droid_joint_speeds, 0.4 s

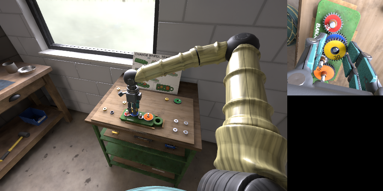R joints 117 53 51 117 97 68 12, 652 -269 89, 0 0 -100, 70 -71 0, 46. Torso joints 677. Base. Head -29 40. Camera 125 -43 675, 67 -38 -64, -49 -87 0

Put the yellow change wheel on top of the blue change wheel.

[-0.05, -0.01, -0.02, -0.01, -0.04, -0.05, 0.01, 0.68, 0.000, 0.000, 0.000, 0.000, 0.00, 0.00]
